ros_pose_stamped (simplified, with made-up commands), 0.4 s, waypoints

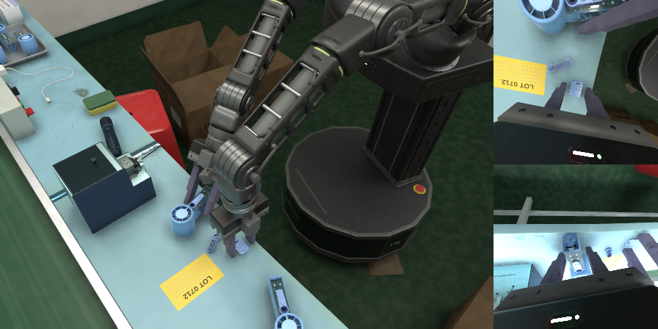R 708 232 23, 51 35 -79, -57 82 0, 46. L 655 362 15, 0 0 -100, -96 -27 0, 42. Camera 808 761 746, -26 -62 -74, -92 38 0
right_pose: {position: {x: 0.7076, y: 0.2321, z: 0.0234}, orientation: {x: -0.281, y: 0.902, z: 0.098, w: 0.312}}
right_gripper: {position: 0.0460}
left_pose: {position: {x: 0.6547, y: 0.3621, z: 0.0154}, orientation: {x: -0.797, y: 0.604, z: 0.002, w: 0.001}}
left_gripper: {position: 0.0421}

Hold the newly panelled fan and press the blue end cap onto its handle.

right_pose: {position: {x: 0.7098, y: 0.2332, z: 0.0207}, orientation: {x: -0.281, y: 0.901, z: 0.099, w: 0.314}}
left_pose: {position: {x: 0.6545, y: 0.3619, z: 0.0141}, orientation: {x: -0.797, y: 0.604, z: 0.002, w: 0.001}}
